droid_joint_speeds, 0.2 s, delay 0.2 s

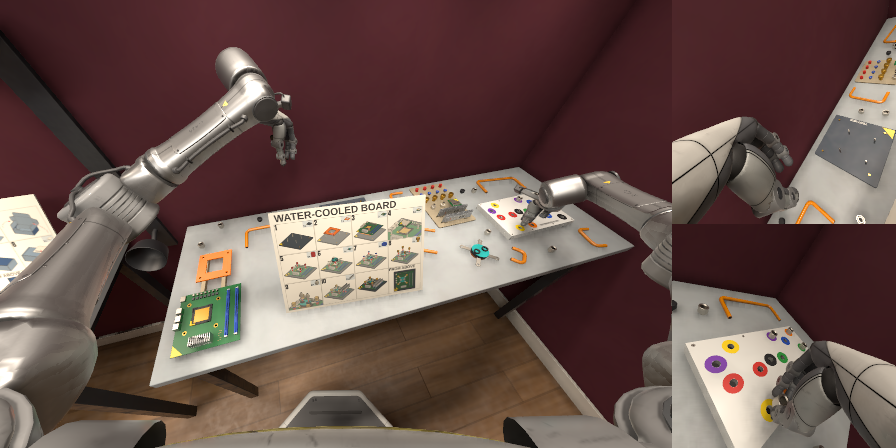R joints 51 67 -62 41 -116 44 -133, 696 -701 866, 1 -4 -100, 64 -76 4, 11, tips 16 35 134, 26 60 135, 6 64 135, -11 47 60. L joints 66 40 -40 99 58 -94 47, 717 136 1114, -16 -2 -99, -97 21 15, 29, tips 15 -28 134, 26 -73 136, 7 -73 136, -11 -43 71. Torso joints 760. Base. Camera 136 -3 1458, 68 0 -73, -1 -100 0

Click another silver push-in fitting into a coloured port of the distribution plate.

[-0.01, -0.06, -0.03, -0.06, -0.06, -0.05, 0.04, 1.00, 0.000, 0.000, 0.000, 0.000, 0.000, 0.000, 0.000, 0.000, 0.000, 0.000, 0.000, 0.000, 0.00, 0.00, 0.00, 0.00, 0.00, 0.00, 0.00, 0.72, 0.000, 0.000, 0.000, 0.000, 0.000, 0.000, 0.000, 0.000, 0.000, 0.000, 0.000, 0.000, 0.000, 0.000, 0.000, 0.00]
